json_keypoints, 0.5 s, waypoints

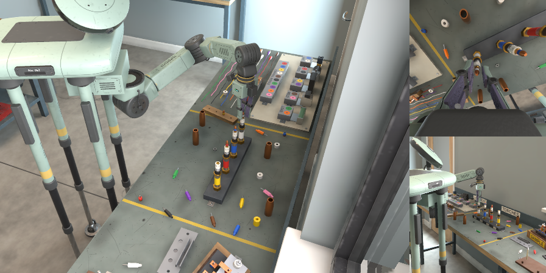R 660 -111 1023, 0 0 -100, -78 -63 0, 18. Base. Camera 444 -1230 1854, 5 76 -64, 100 -6 0
{"arm": {"points": [660.0, -111.0, 1142.8, 674.5, -99.5, 1022.8, 645.1, -123.5, 1022.9]}, "base": [0.0, 0.0, 0.000]}

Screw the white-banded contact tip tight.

{"arm": {"points": [660.7, -111.9, 1142.7, 657.3, -93.3, 1022.7, 664.2, -130.7, 1022.7]}}
